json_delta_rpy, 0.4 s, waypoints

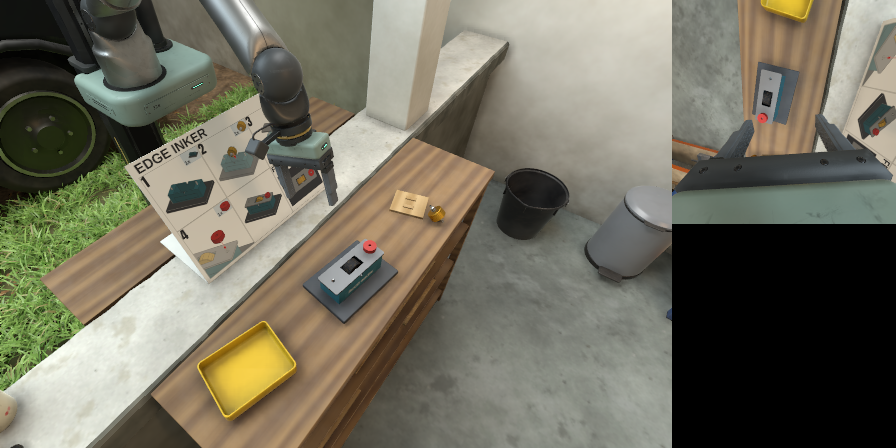R 732 -79 232, 25 -2 -97, -96 -17 -24, 86. Base. Camera 1079 -460 732, -40 53 -75, 80 60 0

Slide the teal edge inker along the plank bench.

{"arm": {"position": {"x": 77.2, "y": 16.2, "z": -136.4}, "rotation": {"roll": 5.1, "pitch": -2.9, "yaw": -16.7}}}
